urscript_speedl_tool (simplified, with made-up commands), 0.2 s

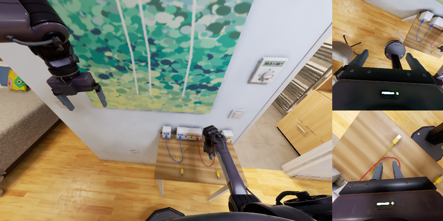R 313 739 328, 24 92 -29, -75 -1 -66, 28. L -301 280 323, 0 100 0, 99 0 17, 110. Base. Camera 820, 0 69 72, 100 0 0

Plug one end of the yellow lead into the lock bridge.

right: speedl(in_tool([0.085, 0.018, 0.034, -0.54, 0.09, 1.30]), a=5)
right: rq_move(191)
left: speedl(in_tool([0.000, 0.000, 0.000, 0.00, 0.00, 0.00]), a=5)
left: rq_move(0)
set_base([0.000, 0.000, 0.00])
